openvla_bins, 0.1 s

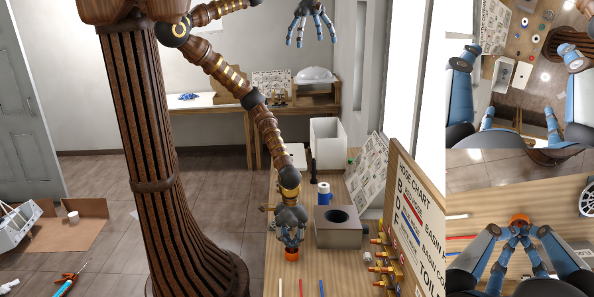R 267 363 1361, 10 92 38, 87 -26 41, 7, tips 0 -14 178, 13 0 179, 0 13 179, -13 0 179. L 396 -488 1591, 12 92 36, -60 36 -71, 195, tips 0 110 179, 110 0 179, 0 -110 179, -110 0 179. Base. Camera 952, -10 -92 -38

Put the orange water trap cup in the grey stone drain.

128 118 125 128 128 128 0 128 128 128 128 128 128 128 128 128 128 128 128 128 128 128 128 128 128 255 128 128 128 128 128 128 128 128 128 128 128 128 128 128 128
